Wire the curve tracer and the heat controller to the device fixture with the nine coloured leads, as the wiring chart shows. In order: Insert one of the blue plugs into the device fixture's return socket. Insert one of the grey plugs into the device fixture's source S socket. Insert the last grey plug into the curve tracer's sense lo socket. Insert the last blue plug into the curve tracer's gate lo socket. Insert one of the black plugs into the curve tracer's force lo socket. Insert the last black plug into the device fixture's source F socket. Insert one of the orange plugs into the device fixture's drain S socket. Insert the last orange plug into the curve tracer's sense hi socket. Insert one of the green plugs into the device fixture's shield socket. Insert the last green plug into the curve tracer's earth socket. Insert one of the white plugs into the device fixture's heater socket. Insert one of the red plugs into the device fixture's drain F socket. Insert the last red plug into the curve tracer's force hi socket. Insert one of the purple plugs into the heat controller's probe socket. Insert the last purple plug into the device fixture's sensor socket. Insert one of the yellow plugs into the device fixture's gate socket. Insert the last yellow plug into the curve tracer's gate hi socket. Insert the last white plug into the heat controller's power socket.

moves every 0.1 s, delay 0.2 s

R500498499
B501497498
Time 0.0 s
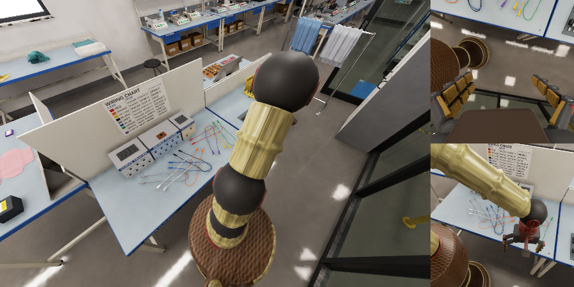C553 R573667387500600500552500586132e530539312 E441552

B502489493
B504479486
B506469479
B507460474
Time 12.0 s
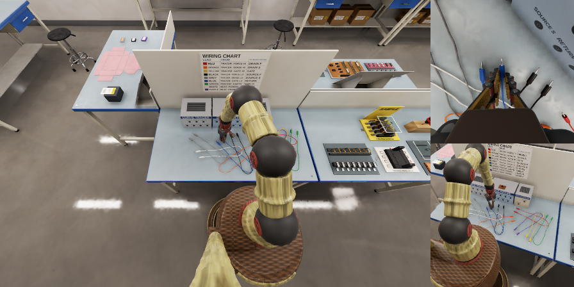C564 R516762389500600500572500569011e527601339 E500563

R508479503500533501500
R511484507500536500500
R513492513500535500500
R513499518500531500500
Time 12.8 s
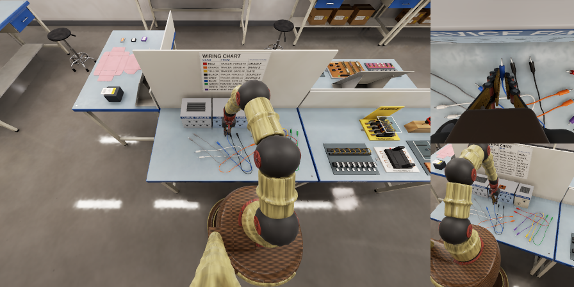C564 R522757401500600500600500502011e532601342 E500563

R501498506
hold
hold
hold
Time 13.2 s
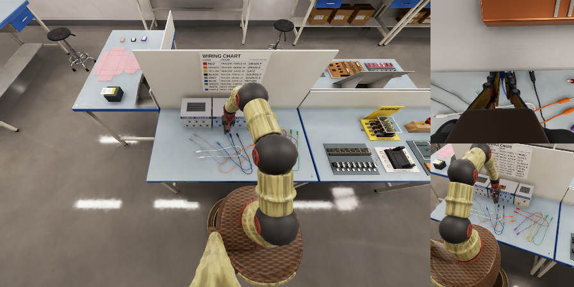C564 R523758404500600501600500502011e532603343 E500563

hold
hold
hold
hold
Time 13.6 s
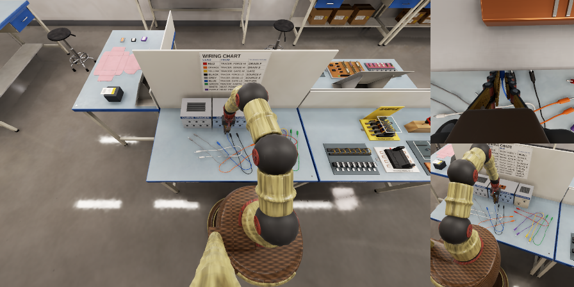C564 R523758405500600501600500502011e532603343 E500563

R501498500
R502497503500501500500
R502497505
R501498506
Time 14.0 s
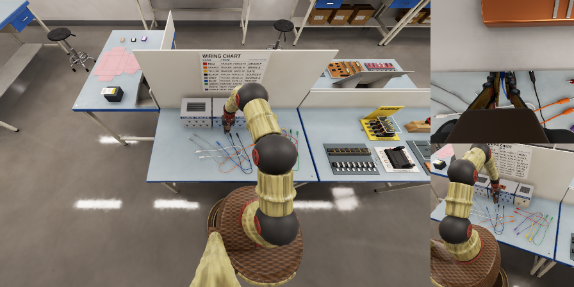C564 R523758405500600501600500502011e532603343 E500563

R501499506
R501498506
hold
hold
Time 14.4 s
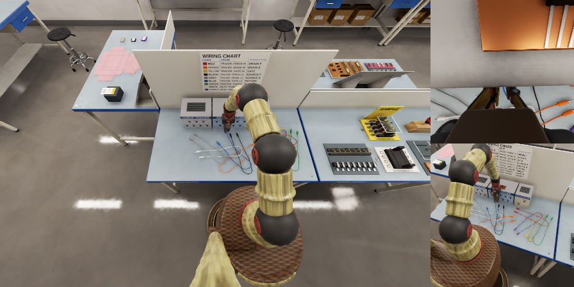C564 R523758408500600501600500501011e532605344 E500563

R501498501
hold
R501498502
R501497507
R501496512
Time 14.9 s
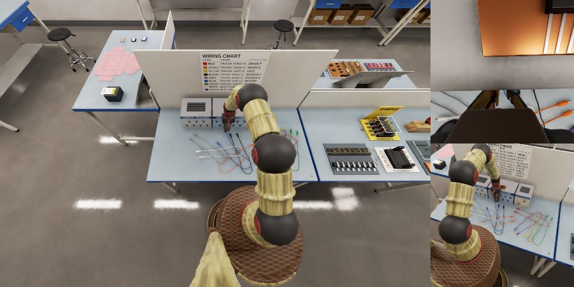C564 R523758409500600501600500501011e532605344 E500563

R501494515
R501493514
R500496509
R500498500
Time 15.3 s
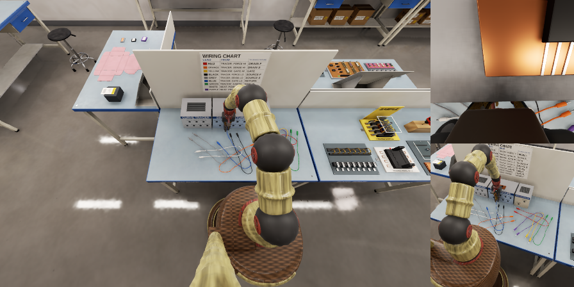C564 R523757412500600499600500502011e533607346 E500563

R500499499
R501498499
hold
hold
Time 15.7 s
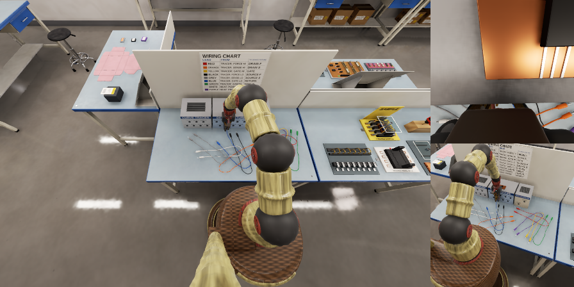C564 R523758411500600501600500501011e532606345 E500563

R501498499500500500515
hold
hold
hold
hold
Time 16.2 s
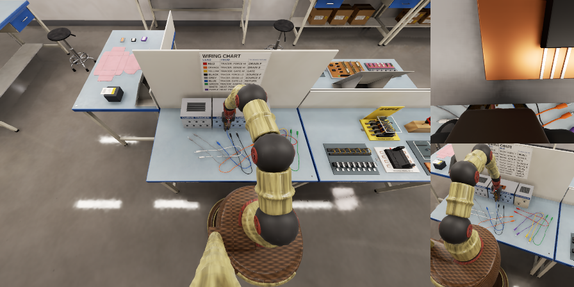C564 R523758411500600500600500501012e532606345 E500563

hold
R501493495
R501483491
R495476484500499501500
